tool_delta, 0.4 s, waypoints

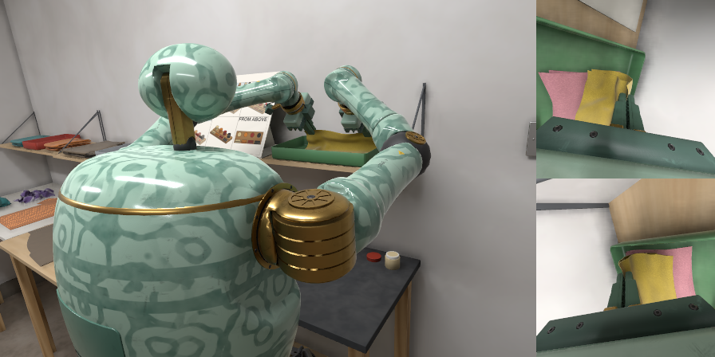R 275 188 1027, 44 71 55, -44 71 -55, 2. L 124 188 1142, 43 71 57, 44 -71 55, 2. Base. Camera 613, -2 28 96, 100 9 0

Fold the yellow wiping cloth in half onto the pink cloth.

R499473473513500500498 L501527474487500500498 B500500500
